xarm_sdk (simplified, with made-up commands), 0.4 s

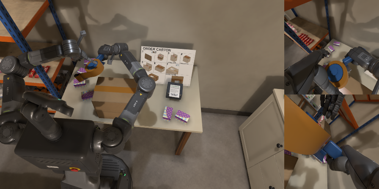R 638 -40 1133, 27 21 -94, 29 91 29, 0, tips 36 65 102, 20 35 72, 6 33 72, -9 29 69, -22 29 69. L 506 3 1245, 22 -48 -85, -58 -76 28, 96, tips 15 27 115, 21 -120 116, 4 -121 116, -12 -121 113, -29 -117 92. Base. Camera -281 -374 2047, 57 4 -82, 8 -100 0
right.set_servo_cartesian([638.0, -40.1, 1132.9, 163.0, 10.4, 159.1])
right.set_gripper_position(0)
right.move_thumb(36.2, 65.0, 102.1)
right.move_index(19.6, 35.4, 72.0)
right.move_middle(5.5, 33.2, 71.8)
right.move_ring(-8.8, 29.2, 69.4)
right.move_little(-21.6, 28.9, 69.3)
left.set_servo_cartesian([505.6, 2.9, 1244.9, 162.0, -26.3, -29.3])
left.set_gripper_position(850)
left.move_thumb(15.1, 27.2, 114.7)
left.move_index(21.0, -119.6, 115.6)
left.move_middle(3.8, -120.9, 116.3)
left.move_ring(-12.4, -120.9, 113.0)
left.move_little(-28.5, -117.4, 92.0)
base.move(0.0, 0.0, 0.0)

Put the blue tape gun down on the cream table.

right.set_servo_cartesian([637.1, -40.0, 1134.2, 163.1, 9.6, 159.2])
right.move_thumb(33.1, 74.0, 97.0)
right.move_index(20.5, 42.4, 53.0)
right.move_middle(4.5, 45.2, 55.8)
right.move_ring(-10.8, 39.3, 46.4)
right.move_little(-21.7, 38.9, 45.3)
left.set_servo_cartesian([505.0, -10.2, 1214.3, 162.0, -26.3, -29.4])
left.move_thumb(15.2, 23.0, 117.3)
left.move_index(21.1, -116.0, 118.5)
left.move_middle(3.7, -116.9, 119.2)
left.move_ring(-12.4, -116.5, 115.9)
left.move_little(-28.6, -114.3, 95.1)
